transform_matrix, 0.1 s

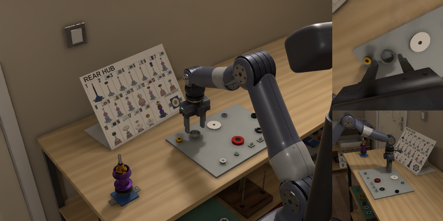R 606 -67 53, 0 0 -100, -12 -99 0, 59. Base. Camera -348 741 938, 69 -49 -54, -60 -80 -4
matrix: 0.993 -0.120 0.002 0.606 -0.120 -0.993 -0.002 -0.067 0.002 0.002 -1.000 0.053; gripper: 0.059
base: 0.000 0.000 0.000

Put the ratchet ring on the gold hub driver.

matrix: 0.993 -0.120 0.002 0.606 -0.120 -0.993 -0.002 -0.067 0.002 0.002 -1.000 0.040
